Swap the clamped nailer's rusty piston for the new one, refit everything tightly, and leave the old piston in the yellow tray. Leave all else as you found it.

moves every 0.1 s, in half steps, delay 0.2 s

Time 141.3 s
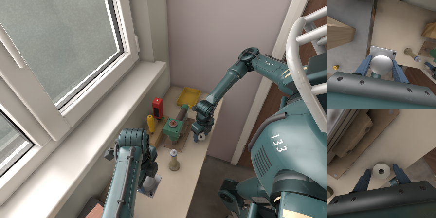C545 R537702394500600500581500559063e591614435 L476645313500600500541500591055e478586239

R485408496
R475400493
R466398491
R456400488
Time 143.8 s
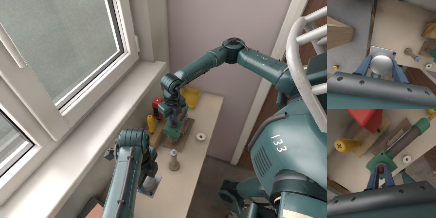C545 R501660386500600500581500559012e565596425 L476645313500600500541500591055e478586239

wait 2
R500492500
R500484500
R500472500
R500460500
R499448498
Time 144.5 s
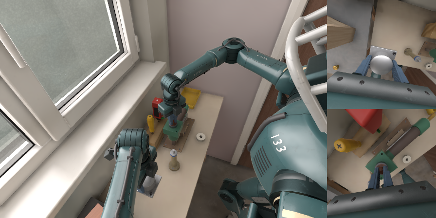C545 R501660386500600500581500559011e565596425 L476645314500600500541501591055e478586239

R499440498
R502418499
R503442501
R502470499
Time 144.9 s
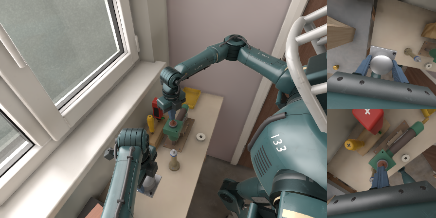C545 R501649386500600500581500559000e565591425 L477644313499600500541500591055e478586239

R502496499
hold
hold
R500508500500500500530
